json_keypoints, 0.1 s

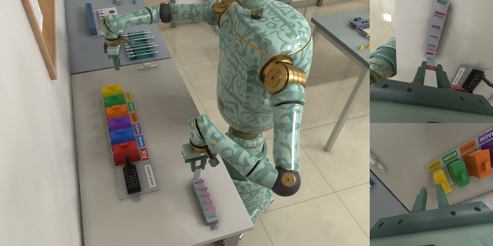R 534 -359 180, 0 0 -100, 26 97 0, 24. L 347 274 129, 1 -4 -100, 100 -1 1, 25. Base. Camera 591 909 1039, -21 -67 -71, -96 29 0
{"right": {"points": [534.5, -359.6, 300.4, 528.7, -380.8, 180.4, 540.0, -338.2, 180.4]}, "left": {"points": [346.3, 279.0, 249.1, 369.8, 273.6, 129.4, 324.6, 273.9, 129.0]}, "base": [0.0, 0.0, 0.000]}

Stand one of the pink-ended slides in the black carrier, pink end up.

{"right": {"points": [534.8, -359.8, 300.3, 529.0, -381.0, 180.3, 540.3, -338.3, 180.3]}, "left": {"points": [384.4, 249.4, 263.5, 412.2, 245.9, 144.9, 370.7, 246.2, 142.5]}, "base": [-0.1, 0.2, 0.000]}
